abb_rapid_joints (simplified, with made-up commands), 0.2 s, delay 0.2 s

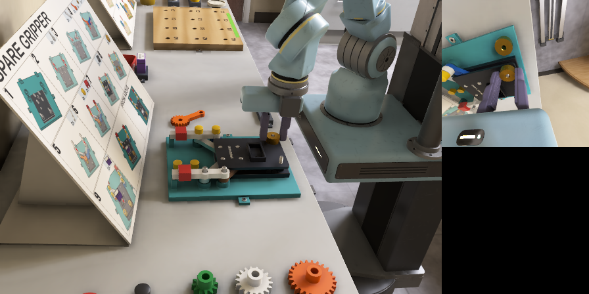R joints -29 24 26 111 -29 56 -39, 359 341 901, 0 0 -100, -100 6 0, 25. Torso joints 416. Camera 583 1030 1337, -14 -82 -55, -99 12 7
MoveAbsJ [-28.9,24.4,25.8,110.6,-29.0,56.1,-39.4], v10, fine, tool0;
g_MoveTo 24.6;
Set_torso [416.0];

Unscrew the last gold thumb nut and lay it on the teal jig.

MoveAbsJ [-19.2,26.1,37.3,111.7,-36.0,57.2,-84.1], v300, fine, tool0;
g_MoveTo 14.9;
